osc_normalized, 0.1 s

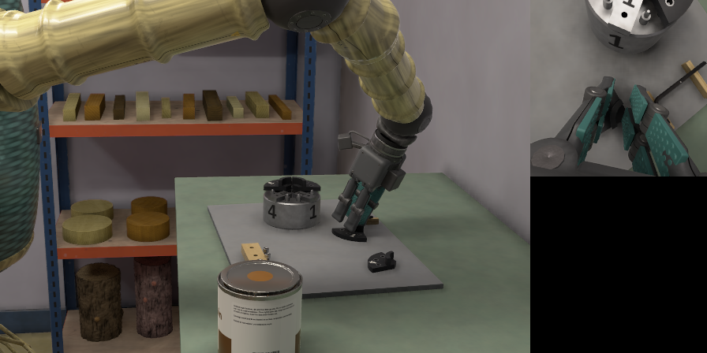R 744 -12 46, -26 33 -91, 78 62 0, 22. Base. Camera 300 -1291 517, 21 94 -29, 98 -21 2

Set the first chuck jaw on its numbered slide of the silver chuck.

[0.001, -0.001, -0.004, 0.000, 0.000, 0.000, 0.88, 0.000, 0.000, 0.000]
